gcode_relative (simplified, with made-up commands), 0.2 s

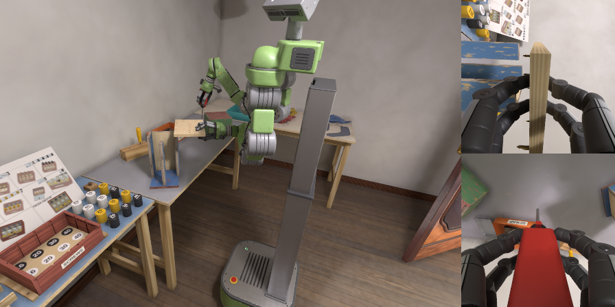R 578 -318 1203, 38 -14 -92, -2 99 -16, 35, tips 19 -24 145, 18 26 146, -18 24 145, -18 -25 145. L 463 -29 1127, 87 50 3, -3 1 100, 8, tips 18 11 145, 18 -13 145, -18 -13 146, -18 10 146. Base. Camera -99 1016 1620, 29 -83 -47, -93 -36 5

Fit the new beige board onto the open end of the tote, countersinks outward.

T1 G91 G1 X18.7 Y31.6 Z29.5 A-1.6 B-2.4 C5.7 S19.6
T2 G91 G1 X0.0 Y0.0 Z0.0 A0.0 B0.0 C0.0 S0.0
